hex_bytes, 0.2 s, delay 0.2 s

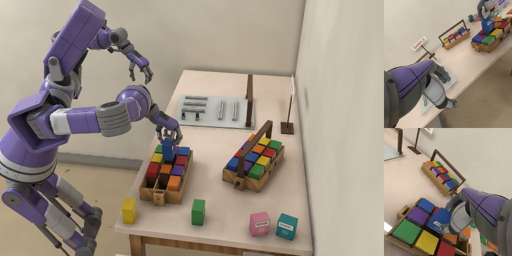R -90 901 1350, -1 100 -1, 99 1 -16, 35, tips 15 20 125, 23 70 125, 6 70 126, -10 42 56. L -244 841 1780, 0 100 0, -94 0 35, 54, tips 15 -12 124, 24 -81 125, 6 -81 125, -10 -40 66. Base. Camera 1064, 0 53 85, 100 0 0

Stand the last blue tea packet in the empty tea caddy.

7FF801835800800800C93800800800800800800800800800800800800800800800800800800701800800800800800800800800800800800800800800800
